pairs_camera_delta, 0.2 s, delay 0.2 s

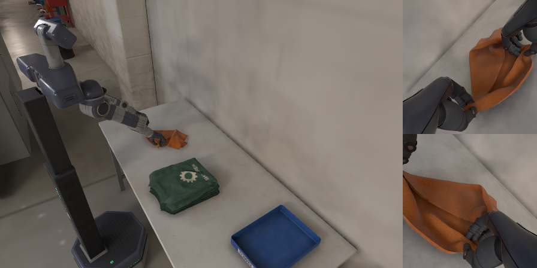R -319 73 1971, 2 81 59, 76 -40 52, 12, tips 17 41 118, 21 65 123, 4 72 123, -13 74 122, -28 76 109. L -440 -55 2072, 5 81 59, -97 19 -18, 0, tips 19 -47 121, 19 -62 126, 4 -56 125, -13 -52 121, -27 -54 109. Base. Camera 1231, -1 -81 -59

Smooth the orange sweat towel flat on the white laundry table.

R: position x=+3 y=-2 z=+2 rotation rx=+0.0 ry=-0.1 rz=+0.0 grip=-12 thumb thumb_x=+0 thumb_y=+4 thumb_z=+1 index index_x=+0 index_y=-8 index_z=-1 middle middle_x=+0 middle_y=-9 middle_z=+0 ring ring_x=+0 ring_y=-11 ring_z=+0 little little_x=+1 little_y=-11 little_z=+0 | L: position x=+0 y=+0 z=+1 rotation rx=+0.3 ry=-0.2 rz=+0.2 thumb thumb_x=+0 thumb_y=-23 thumb_z=-13 index index_x=+0 index_y=+23 index_z=-9 middle middle_x=+0 middle_y=+7 middle_z=-3 ring ring_x=+0 ring_y=+0 ring_z=+0 little little_x=+0 little_y=+0 little_z=+0 | base forward=+0 left=+0 turn_left=+0.0
